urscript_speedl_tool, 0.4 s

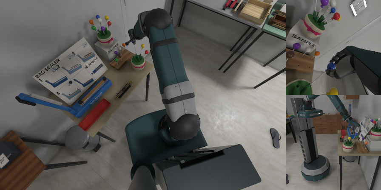R -72 727 789, 5 98 19, -39 -16 91, 22, tips 16 30 124, 22 69 127, 3 65 127. Camera 938, 0 91 42, 100 0 0

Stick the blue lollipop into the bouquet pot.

speedl(in_tool([0.005, -0.032, 0.049, -0.02, -0.01, 0.00]), a=5)
rq_move(234)
set_thumb([0.000, 0.000, 0.000])
set_index([0.000, 0.000, 0.000])
set_middle([0.000, 0.000, 0.000])
